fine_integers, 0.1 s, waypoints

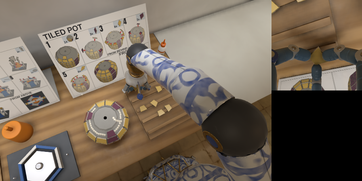R 622 74 46, 2 -2 -100, 73 68 0, 22, tips 0 -20 132, 17 9 132, -16 9 132. Base. Camera 357 241 713, 34 -22 -91, -44 -90 5
62240,7368,4633,12483,28525,-214,2244,0,-1974,13221,1656,943,13234,-1642,928,13229,0,0,0

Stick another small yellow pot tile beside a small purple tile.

59604,11011,14816,9224,28148,-969,758,0,-1545,12979,1232,556,12887,-1082,612,12910,7,-51,0
